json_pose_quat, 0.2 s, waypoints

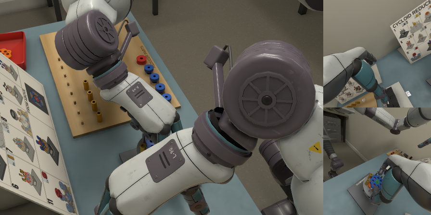R 626 40 897, -13 0 -99, -41 91 5, 31, tips 25 23 134, 24 93 138, 9 56 80. L 734 276 1047, 0 0 -100, -100 0 0, 119, tips 22 14 152, 30 -130 154, 6 -130 154. Camera 824 529 1538, -27 -65 -72, -93 37 1
{"right": {"position": [0.626, 0.040, 0.897], "rotation": [0.066, 0.209, -0.976, -0.013], "gripper": 0.031, "thumb": [0.025, 0.023, 0.134], "index": [0.024, 0.093, 0.138], "middle": [0.009, 0.056, 0.080]}, "left": {"position": [0.734, 0.276, 1.047], "rotation": [0.000, -0.707, 0.707, 0.000], "gripper": 0.119, "thumb": [0.022, 0.014, 0.152], "index": [0.030, -0.130, 0.154], "middle": [0.006, -0.130, 0.154]}}

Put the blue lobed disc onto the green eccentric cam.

{"right": {"gripper": 0.035, "thumb": [0.023, 0.020, 0.138], "index": [0.024, 0.096, 0.142]}}
